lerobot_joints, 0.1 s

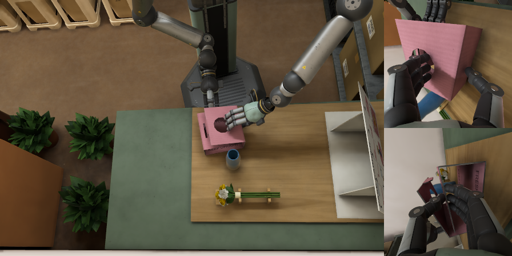R joints -11 17 -60 91 68 -3 -161, 446 -134 905, 97 -15 -19, -18 6 -98, 0, tips 0 -13 146, 23 1 144, 0 4 146, -23 6 147. L joints 77 21 -123 81 -14 15 62, 526 -50 918, -1 -67 -74, 2 74 -67, 70, tips 0 44 145, 23 -43 147, 0 -43 147, -23 -43 147. Torso joints 905. Base. Camera 980 -184 2176, -36 -3 -93, 21 97 -11
{"right_j1.pos": -11.1, "right_j2.pos": 17.1, "right_j3.pos": -59.6, "right_j4.pos": 90.9, "right_j5.pos": 68.1, "right_j6.pos": -2.8, "right_j7.pos": -160.7, "right_grip.pos": 0, "right_thumb_x.pos": 0.0, "right_thumb_y.pos": -12.8, "right_thumb_z.pos": 145.7, "right_index_x.pos": 23.0, "right_index_y.pos": 1.4, "right_index_z.pos": 143.6, "right_middle_x.pos": 0.0, "right_middle_y.pos": 4.0, "right_middle_z.pos": 145.6, "right_ring_x.pos": -23.0, "right_ring_y.pos": 5.8, "right_ring_z.pos": 146.6, "left_j1.pos": 77.2, "left_j2.pos": 21.3, "left_j3.pos": -122.6, "left_j4.pos": 80.8, "left_j5.pos": -14.4, "left_j6.pos": 14.6, "left_j7.pos": 62.5, "left_grip.pos": 55, "left_thumb_x.pos": 0.0, "left_thumb_y.pos": 44.4, "left_thumb_z.pos": 144.7, "left_index_x.pos": 23.0, "left_index_y.pos": -43.3, "left_index_z.pos": 146.8, "left_middle_x.pos": 0.0, "left_middle_y.pos": -43.0, "left_middle_z.pos": 146.9, "left_ring_x.pos": -23.0, "left_ring_y.pos": -42.8, "left_ring_z.pos": 146.8, "t1.pos": 904.9, "forward.pos": 0.0, "left.pos": 0.0, "turn_left.pos": 0.0}

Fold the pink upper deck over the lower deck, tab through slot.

{"right_j1.pos": -11.1, "right_j2.pos": 17.1, "right_j3.pos": -59.6, "right_j4.pos": 91.0, "right_j5.pos": 68.0, "right_j6.pos": -2.8, "right_j7.pos": -160.7, "right_grip.pos": 0, "right_thumb_x.pos": 0.0, "right_thumb_y.pos": -13.8, "right_thumb_z.pos": 145.7, "right_index_x.pos": 23.0, "right_index_y.pos": 2.4, "right_index_z.pos": 143.6, "right_middle_x.pos": 0.0, "right_middle_y.pos": 5.0, "right_middle_z.pos": 145.6, "right_ring_x.pos": -23.0, "right_ring_y.pos": 6.9, "right_ring_z.pos": 146.6, "left_j1.pos": 77.1, "left_j2.pos": 20.8, "left_j3.pos": -122.3, "left_j4.pos": 80.6, "left_j5.pos": -14.6, "left_j6.pos": 14.4, "left_j7.pos": 62.7, "left_grip.pos": 56, "left_thumb_x.pos": 0.0, "left_thumb_y.pos": 44.7, "left_thumb_z.pos": 144.7, "left_index_x.pos": 23.0, "left_index_y.pos": -43.3, "left_index_z.pos": 146.0, "left_middle_x.pos": 0.0, "left_middle_y.pos": -43.5, "left_middle_z.pos": 146.8, "left_ring_x.pos": -23.0, "left_ring_y.pos": -42.1, "left_ring_z.pos": 146.5, "t1.pos": 904.8, "forward.pos": 0.2, "left.pos": -0.1, "turn_left.pos": 0.0}
